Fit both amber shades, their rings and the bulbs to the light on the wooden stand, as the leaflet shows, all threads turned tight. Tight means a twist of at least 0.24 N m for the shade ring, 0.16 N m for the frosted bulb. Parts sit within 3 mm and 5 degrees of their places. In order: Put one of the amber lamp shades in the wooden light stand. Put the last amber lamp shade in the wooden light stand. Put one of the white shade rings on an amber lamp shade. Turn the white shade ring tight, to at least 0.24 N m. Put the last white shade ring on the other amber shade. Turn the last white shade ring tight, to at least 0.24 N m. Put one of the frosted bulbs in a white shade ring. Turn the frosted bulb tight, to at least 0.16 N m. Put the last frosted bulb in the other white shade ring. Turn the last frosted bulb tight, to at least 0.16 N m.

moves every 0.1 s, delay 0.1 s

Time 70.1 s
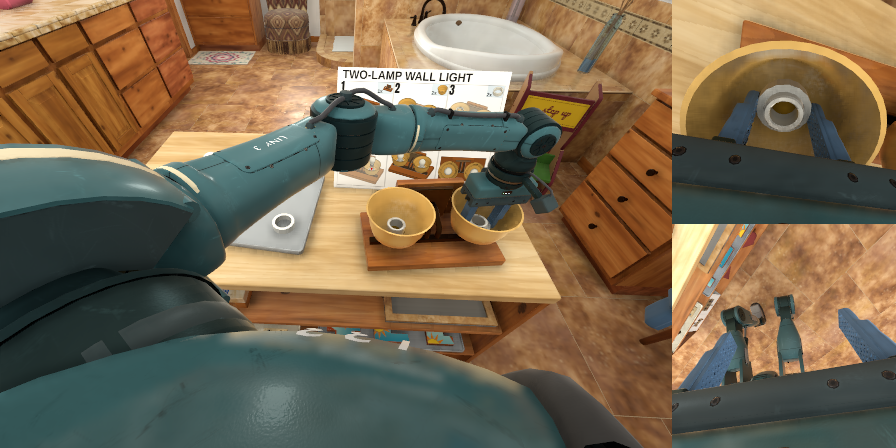C549 R584556266500600501580500440110e625516205 L576609347500600499400500493052e503545334 E538549

hold
L500500500500503500500
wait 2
L500500500500503500510
L500500500500503500508
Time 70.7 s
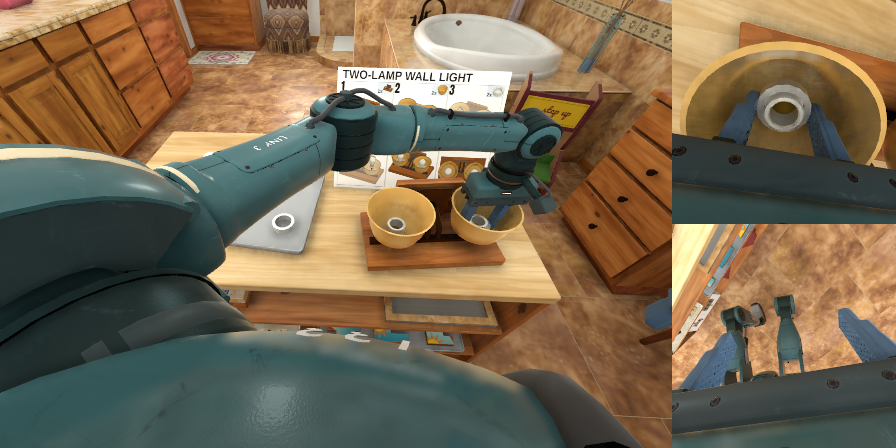C549 R584556266500600501580500440110e625516205 L576609347500600500400500495056e503545334 E538549

hold
hold
L500494500500498500500
L500483500500495500500
